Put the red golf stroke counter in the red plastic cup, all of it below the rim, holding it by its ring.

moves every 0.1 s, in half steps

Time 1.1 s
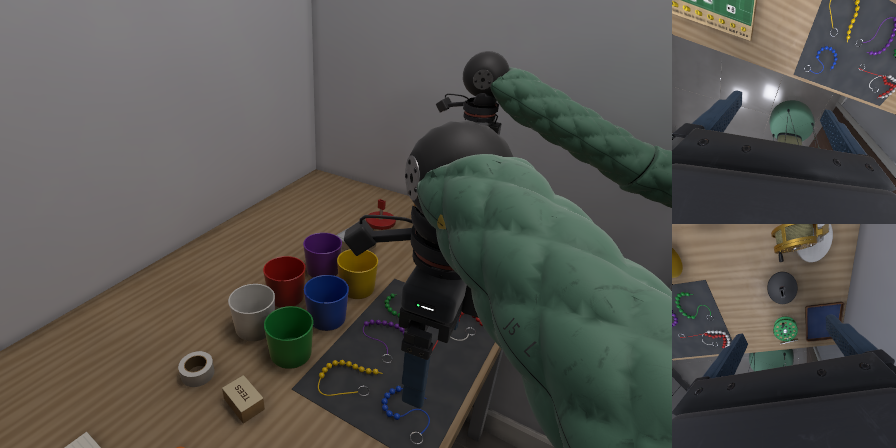C530 R574610483500600500546500589110e683600436 L527596337500600500546500589110e560543214

R504498501 L504496501500500500486
R494490500501500502500 L506490510500496500500
R479478501503500505500 L506478522500488500480
R460462502504500507500 L511470542500480500500
R443448503508500510500 L516466562500472500485
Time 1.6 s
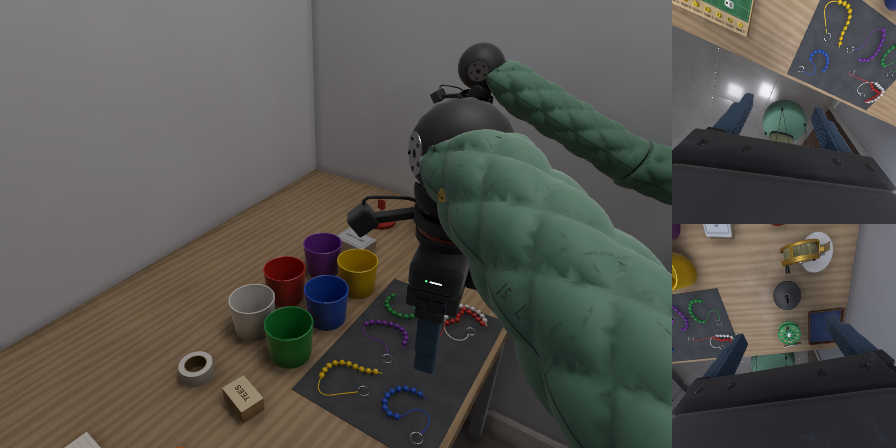C530 R567604483496600503546499589110e679598437 L529592343500600500536500593071e558544219

R435442503509500513500 L519470576499468502500
R432440505508500515500 L521478582499466502486
R434438505508500515500 L523486585500466500500
R435438503509500513500 L523494583500466500485
R434436501509500513500 L523500583500466500500e491522593
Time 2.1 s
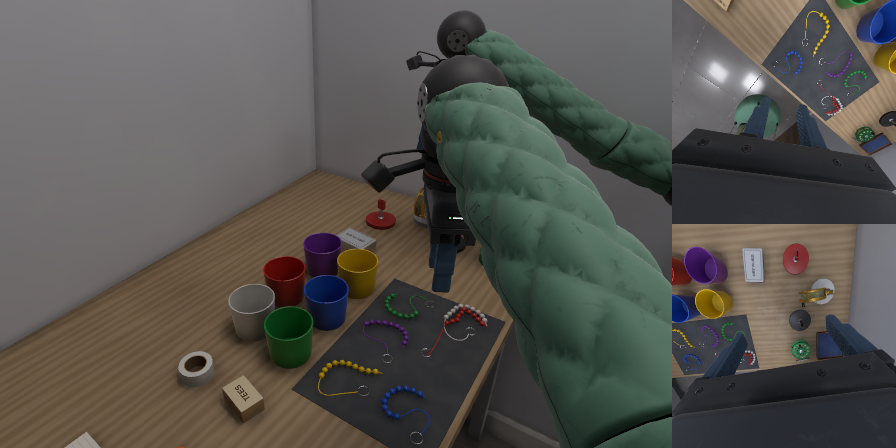C530 R548589484485598511546498589110e666590438 L533588365500600500505500600037e555550240

R434436501508500515500 L523504583500466500494
R433436503508500515500 L521510582499466502500
R433438503508500515500 L522518580499466502500
R435438501509500513500 L521524576502468501500
R432436500509500513500 L521532576502466501500
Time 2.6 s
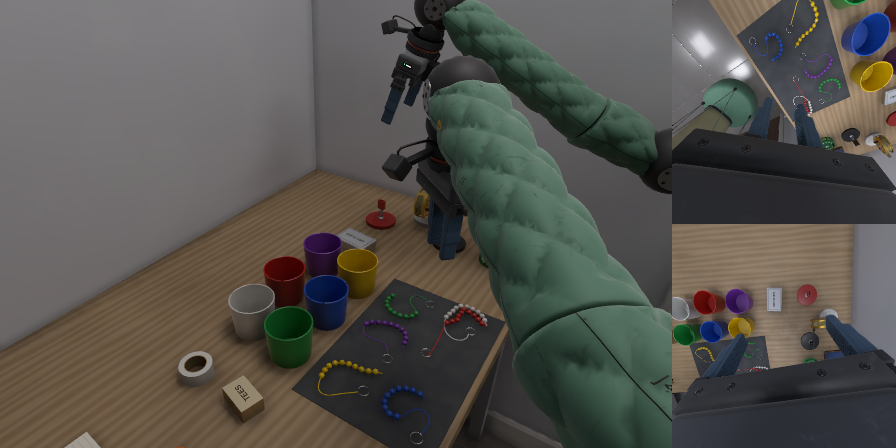C530 R529573485473595518547496588110e652580439 L538594387500600500473500596031e556557261

R437440502509500513500 L518536565500468500500
R450450501507500512500 L514538549499474502500
R463460498506500510500 L510532532501480502500e512516540
R472470497504500507500 L509526519502486501500
R482478497 L504516509502492501500
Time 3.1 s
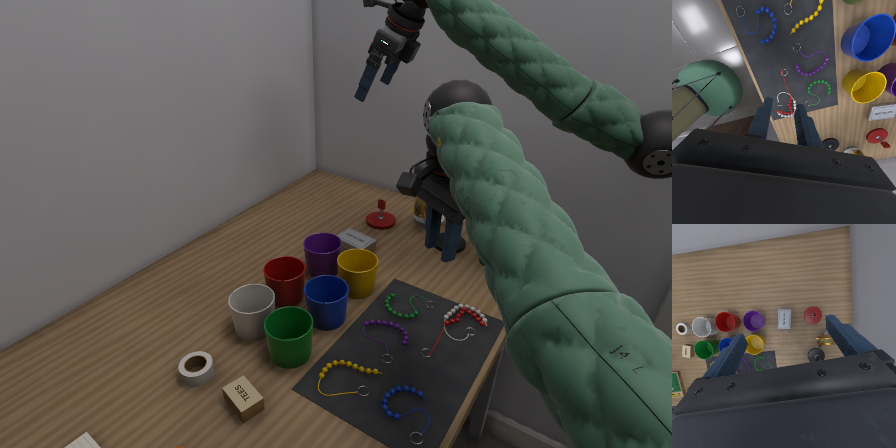C530 R517562485465591523547496588110e644573438 L541603398500600500455501589031e560563273

hold
R502496501
hold
hold
hold
L502496499
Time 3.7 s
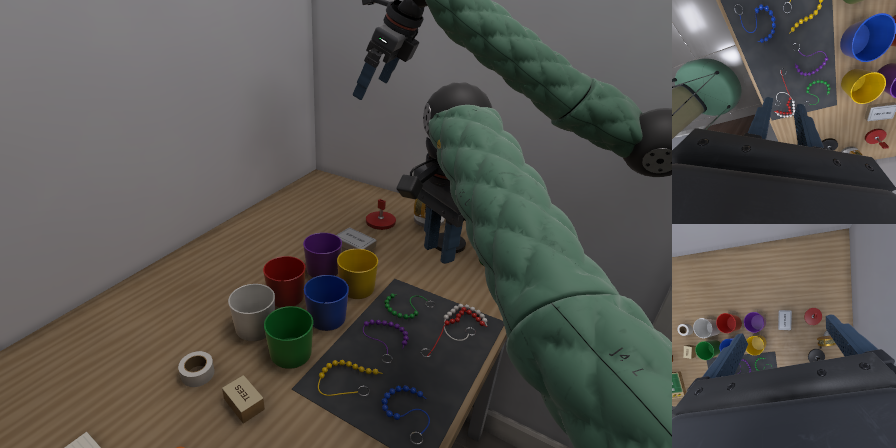C530 R517562485465591523547496588110e643572438 L541603398500600500454500589031e560564273

R505494497 L504494499
hold
hold
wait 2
R502502499e490496499 L502502499e499504512
R502512499e490506499 L502514499e499514512
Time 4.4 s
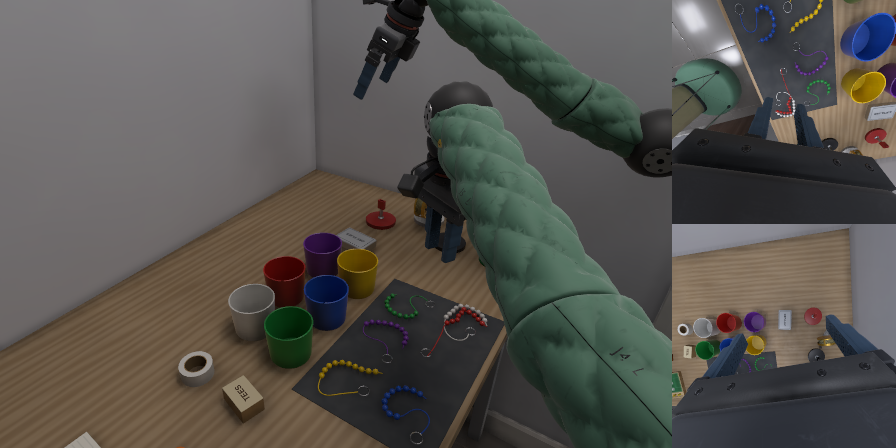C530 R517562485465591523547496588110e643572439 L541603398500600500454500589031e560564273

R502526499e490518499 L501526498e501528513
R501536498e490528499 L501534498e501538513
R501544498e490534499 L502542499e501544513
R502550499e492540498 L502552499e503548513
R502548499e492538498 L502550499e503548513
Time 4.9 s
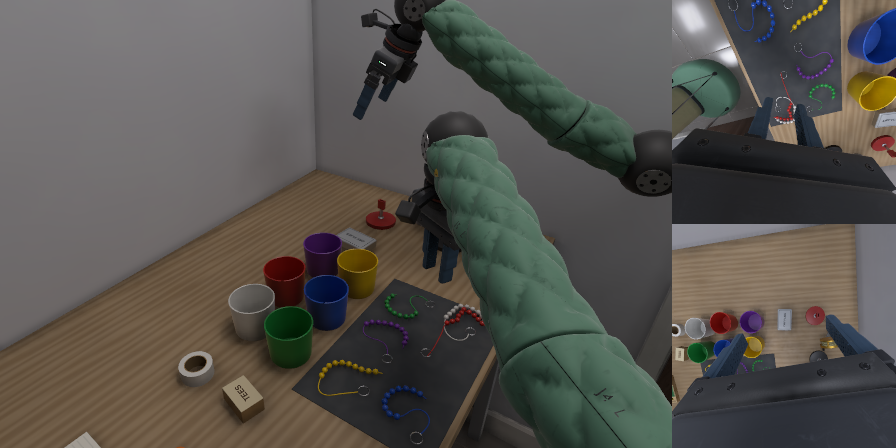C530 R517573485465591523547496588110e643583438 L541615398500600500454500589031e560575273

R502542499e490534499 L502542499e501544513
R502536499e490532499 L502538499e501540513
R502540499e490534499 L502540499e501542513
R502540499e490534499 L502540499e501542513
R502540499e492534500 L502542499e501544513
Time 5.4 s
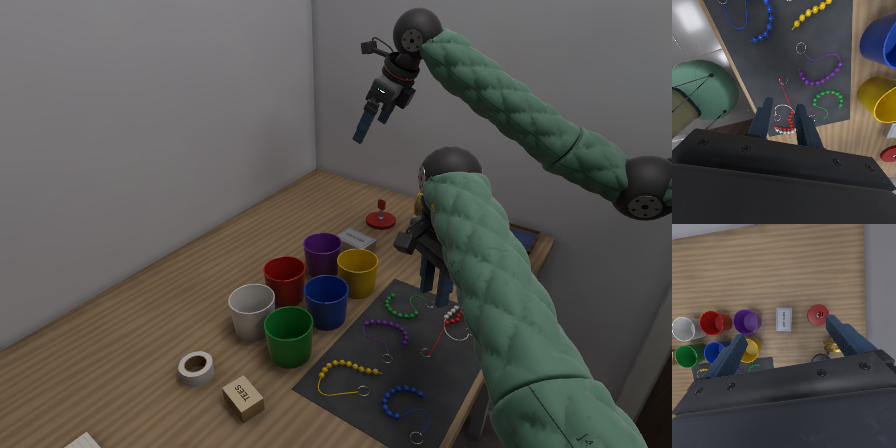C530 R517586485465591523547496588110e643595438 L541627398500600500454500589031e560586273

R502540499e492534500 L502542499e501544513
R502540499e490534499 L502540501e501544513
R502538499e490532499 L500538500e501542513
R502536499e490532499 L501538498e501540513
R502536499e490532499 L502536499e501540513
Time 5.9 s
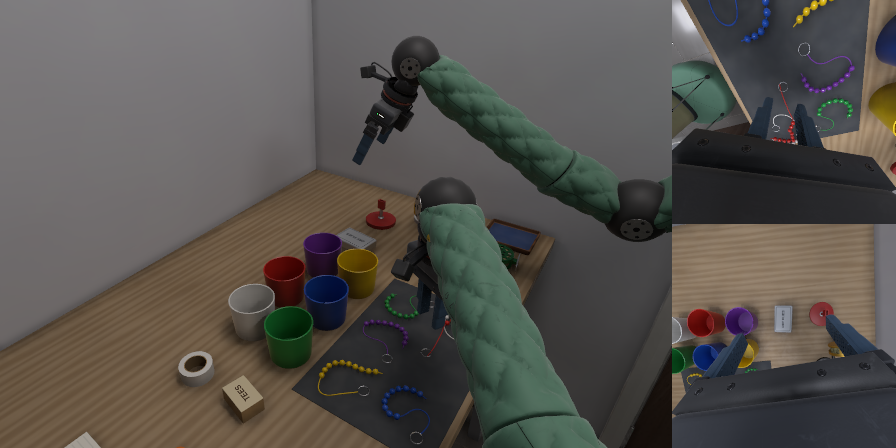C530 R517597485465591523547496588110e643606438 L541638398500600500454500589031e560598274

R502538499e492532500 L502538499e501542513
R501536498e491532502 L502538499e501540513
R502538499e492532500 L502540499e501542511
R502536501e490530499 L502534499e501540513
R502532499e490530499 L502532499e499538512
